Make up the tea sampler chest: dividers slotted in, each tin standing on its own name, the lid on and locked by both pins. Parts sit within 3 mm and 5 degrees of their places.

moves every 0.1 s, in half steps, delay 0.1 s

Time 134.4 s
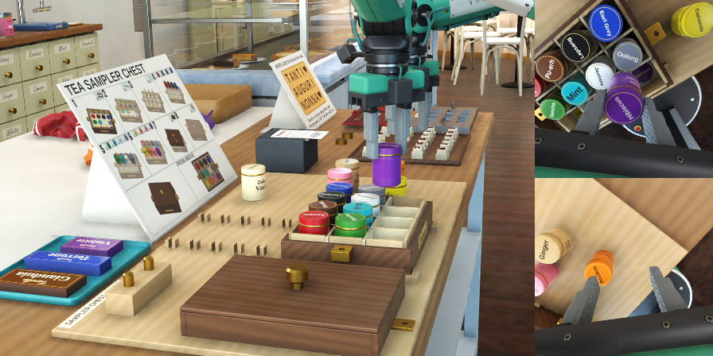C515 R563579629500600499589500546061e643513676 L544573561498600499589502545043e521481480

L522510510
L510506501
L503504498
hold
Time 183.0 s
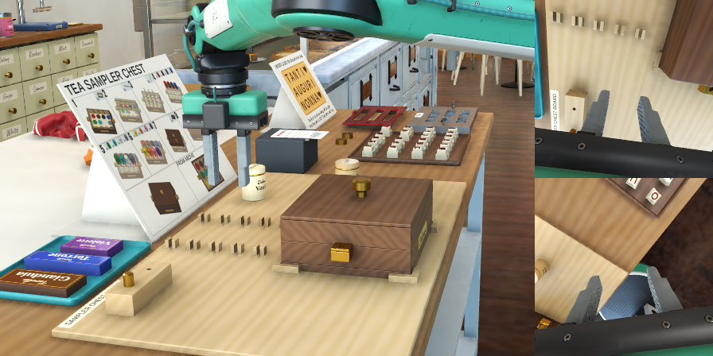C515 R584555660499600500589500546055e675519673 L479574526500600500595500469035e513503440

L416500423e502512477
L413500422e503510482
L417506424
L427522432
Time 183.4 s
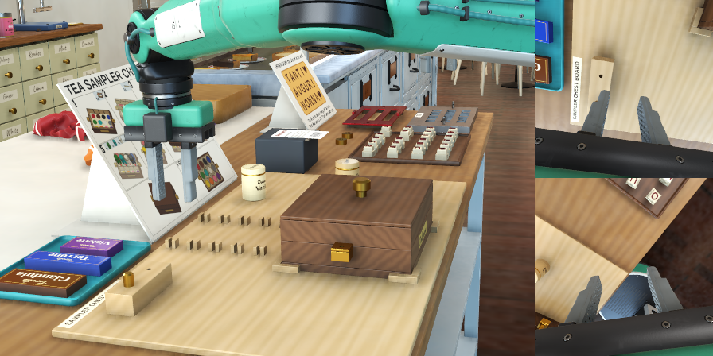C515 R584555660499600500589501546055e675519673 L461574510500600500595500469035e514505434

L441540443
L463544464
L485536483
L497522495
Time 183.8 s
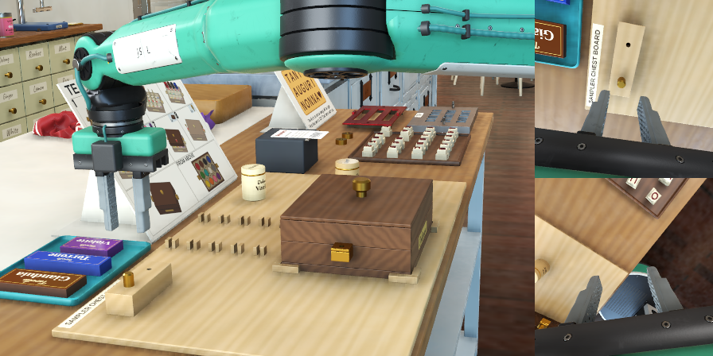C515 R584555660499600500589500546055e675519673 L449581499501600500595499469035e513511433

L501512497
hold
L502500499
hold
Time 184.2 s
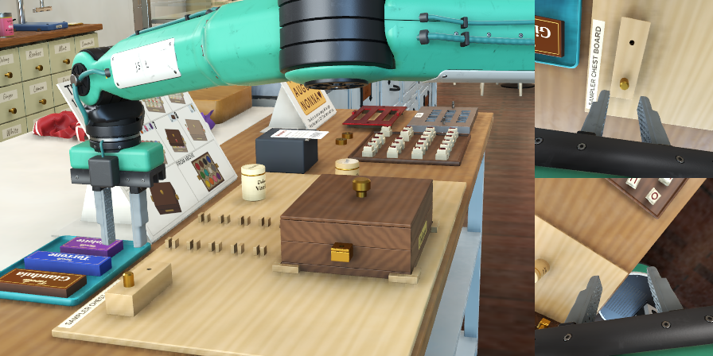C515 R584555660499600500589500546055e675519673 L448584498500600500595500469035e513513433

hold
L502512499
L502526499501500502493e495510510
L502546499e496518509
L502556499e494526513
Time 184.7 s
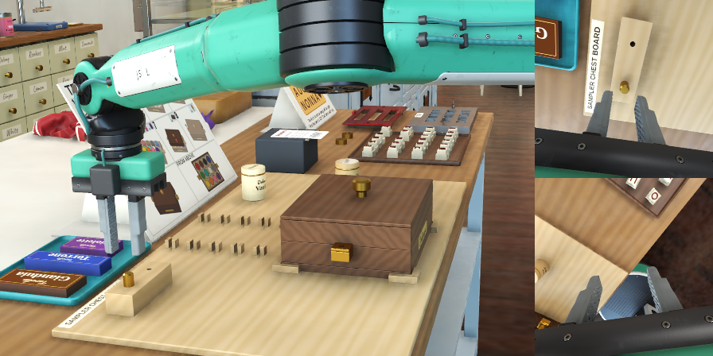C515 R584555660499600500589500546055e675519673 L448588498499600500595501469028e513514433

L503550498
L503532498
L503516498
L502508499
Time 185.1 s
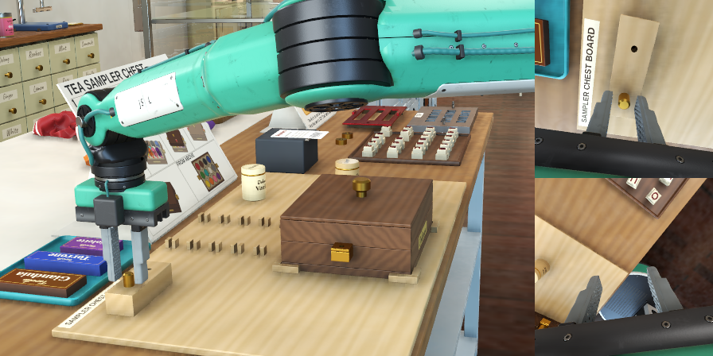C515 R584555660499600500589500546055e675518673 L448597498499600500595501469028e512518434

hold
hold
L501498497500502500472
hold
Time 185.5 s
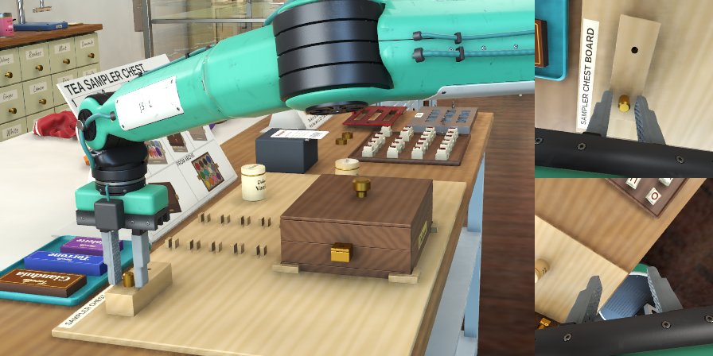C515 R584555660499600500589500546055e675518673 L448598498499600500595501469028e512519434

L502498499500500500500
hold
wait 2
L501482497
L502462496
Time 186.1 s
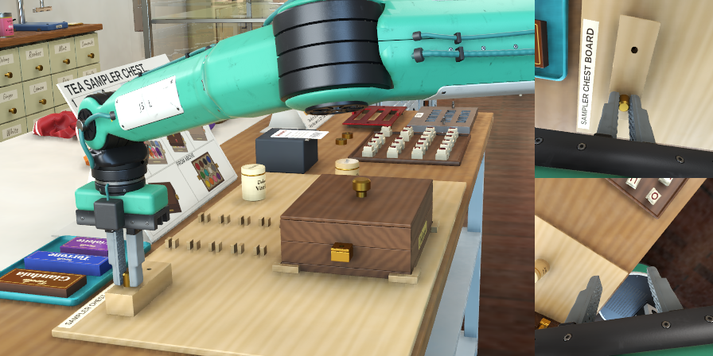C515 R584555660499600500589500546055e675518673 L448598499499600500595501468013e512519435

L506430499
L515408502e507454489
L539404509
L566420515
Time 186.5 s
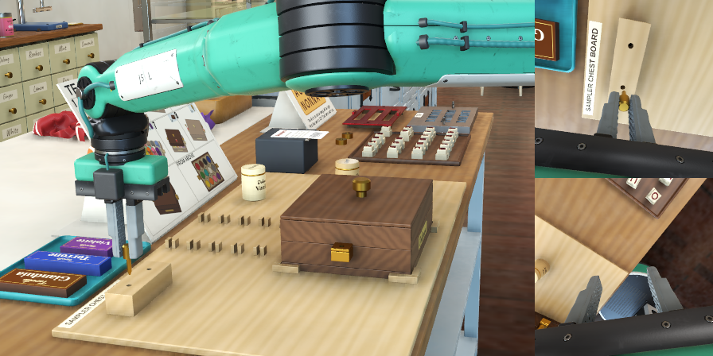C515 R584555660500600500589500546055e675519673 L449586499499600500595501468013e513512432

L591448521
L606474523e512476471
L612492524e511482476
L613496526e508488483
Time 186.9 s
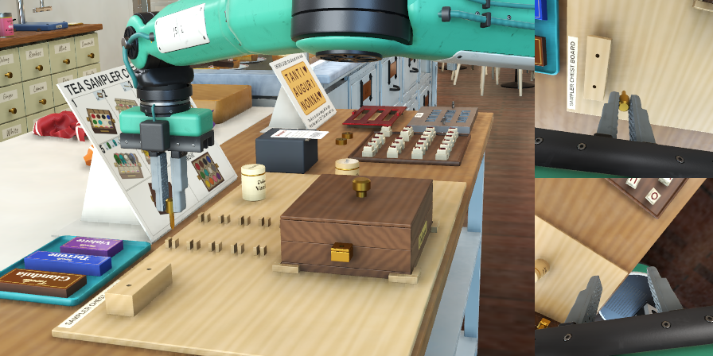C515 R584555660499600500589500546055e675519673 L463575502498600500595501468013e517505425

L613500526e505492490
L614498528e504488495
L613500526e501492502
L613500526e499490510
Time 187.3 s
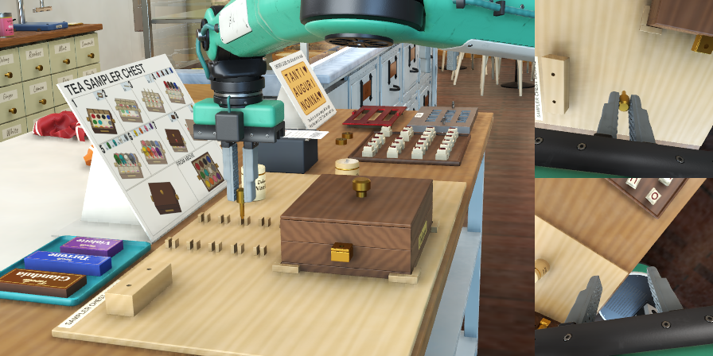C515 R584555660499600500589500546055e675519673 L489574509498600500595502468013e518502422

L613498526
L610504525
L588528520
L562550513
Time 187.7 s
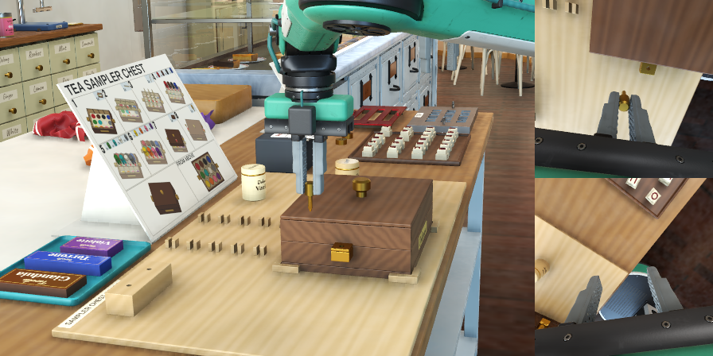C515 R584555660499600500589500546055e675519673 L512574515498600500595502468013e518500424

R501498497 L532554506
L512540500e493516511
L503524498
L502510499
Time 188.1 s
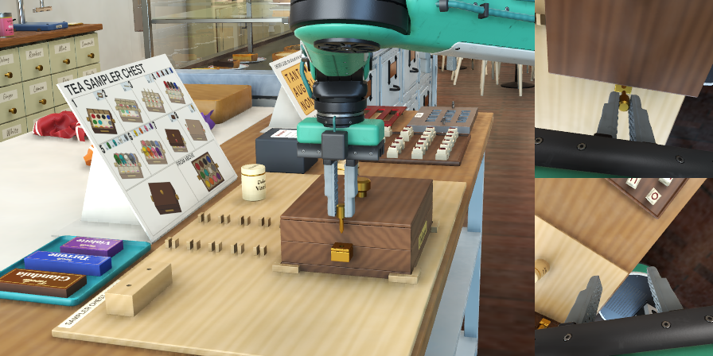C515 R584555660500600500589500546055e675519673 L520584517499600500595501468013e516504427

L501504497
hold
hold
hold
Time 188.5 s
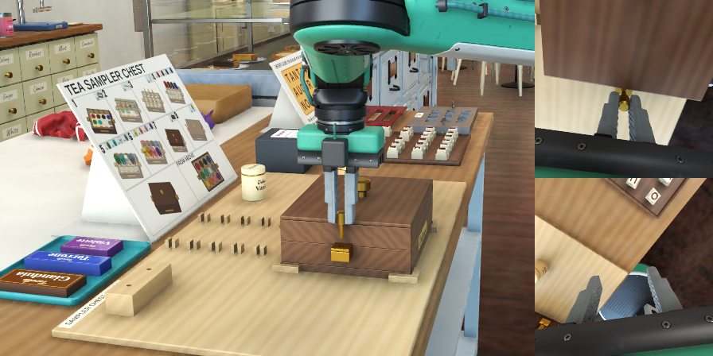C515 R584555660499600500589500546055e675519673 L520586517499600500595501468013e516504428

L501506497
L501516497
L501522497
L501522497
L502524499
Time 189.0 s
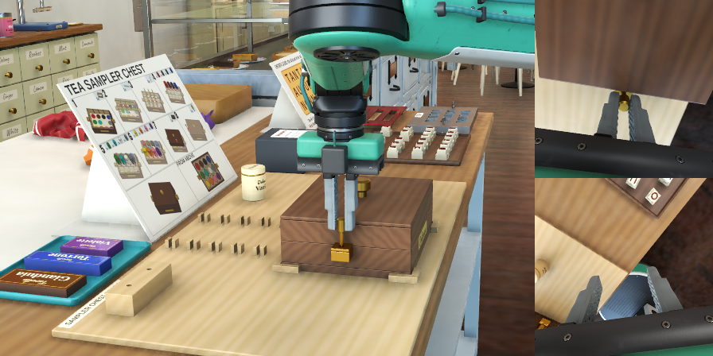C515 R584555660499600500589500546055e675519673 L520589517499600500595501468013e515506428

L503526498
L502520499
L501510497
L501504497
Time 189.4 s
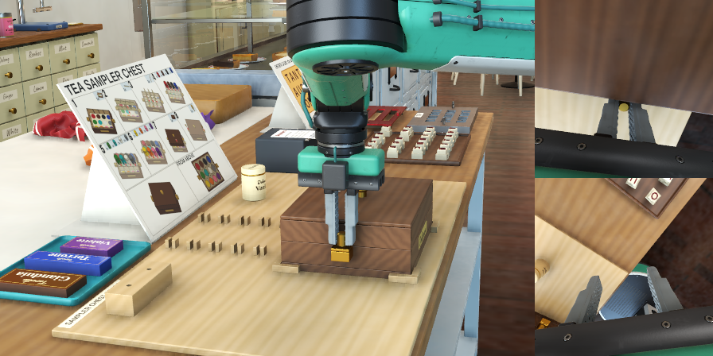C515 R584555660499600500589500546055e675519673 L520594517499600500595501468013e515509429

hold
hold
L501502497499500498513
hold
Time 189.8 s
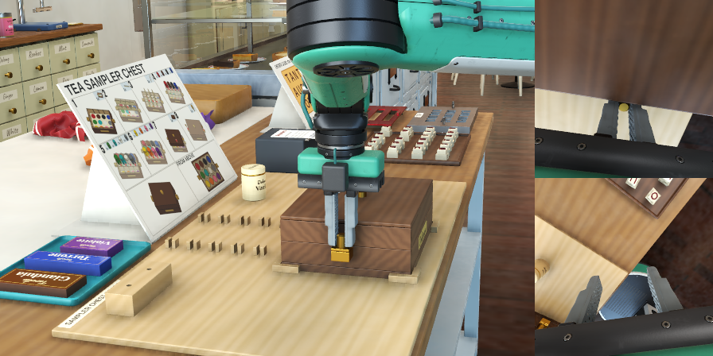C515 R584555660499600500589501546055e675519673 L520594517499600500595501468013e515509429

hold
hold
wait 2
L502482499
L501462497
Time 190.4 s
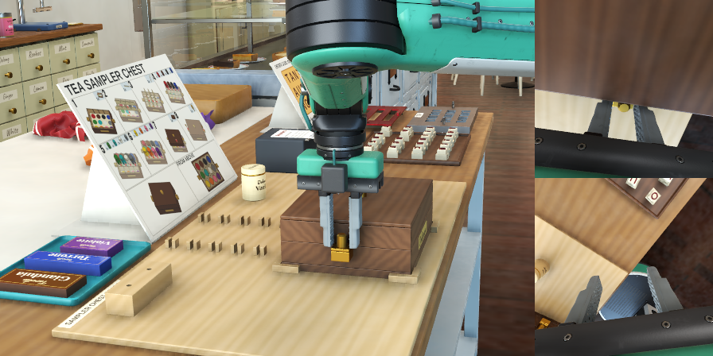C515 R584555660499600500589500546055e675519673 L520594517499600499595500468026e515509429

L501432494e510460489
L504410488501500502513
L511406465
L518418439500500500516
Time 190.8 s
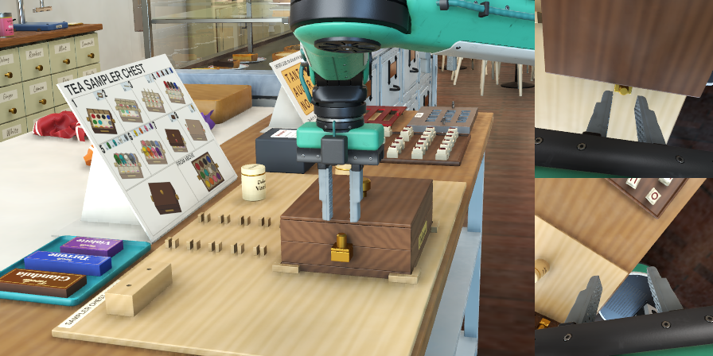C515 R584555661499600500589500546055e675519673 L520582516499600500595501468038e517502426

L522436422
L523452420500500500505e544486420
L519470436
L514482458
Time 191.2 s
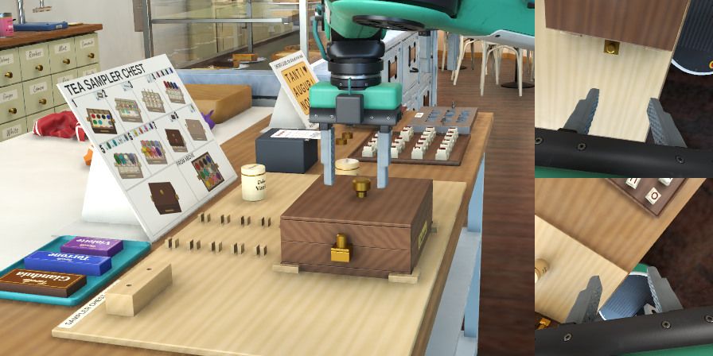C515 R584555660499600500589500546055e675519673 L524568502499600500595501468059e525498410

L510490478
L504494488
hold
hold
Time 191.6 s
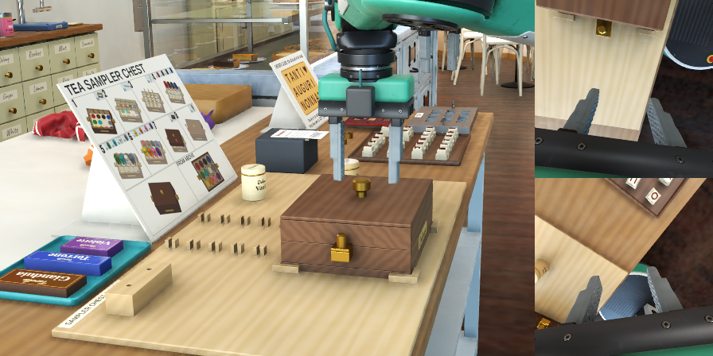C515 R584555660499600500589500546055e675519673 L526565496499600500595501468059e529497404

hold
hold
hold
hold
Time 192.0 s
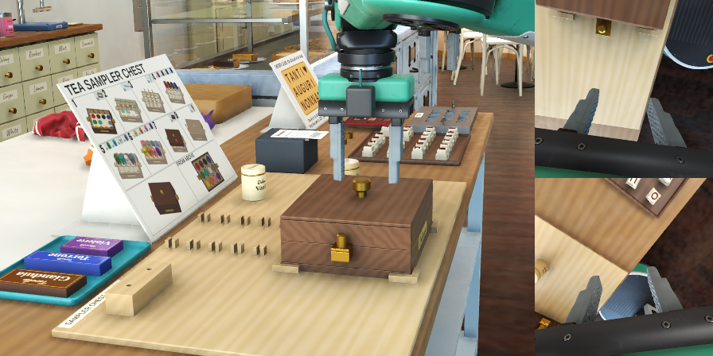C515 R584555660499600500589500546055e675519673 L526565496499600500595501468059e529497404

hold
hold
hold
hold
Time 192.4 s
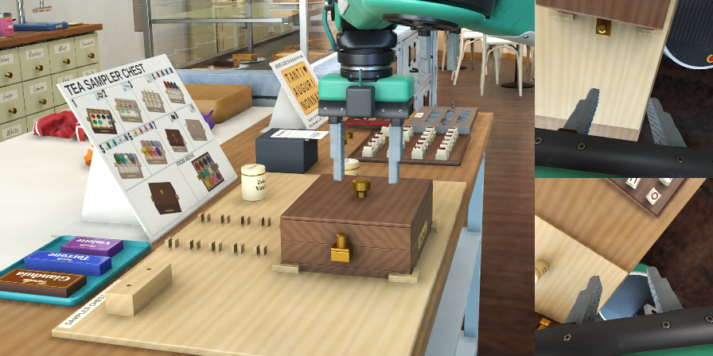C515 R584555660499600500589500546055e675519673 L526565496499600500595501468059e529497404

done
